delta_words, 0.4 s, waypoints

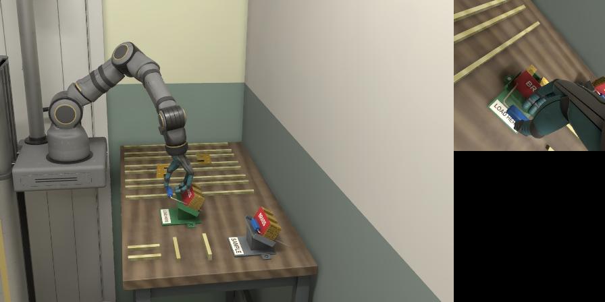R -137 672 1462, -48 87 -6, 86 49 17, 22, tips 13 22 105, 18 56 105, 3 57 105. Base. Camera 1626, 1 36 93, 100 -3 0

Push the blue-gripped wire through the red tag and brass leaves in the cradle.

R left 11 up 7 near 2 tipaway 3 tipright 13 open 1t500500500i500500500m499500499 B500500500
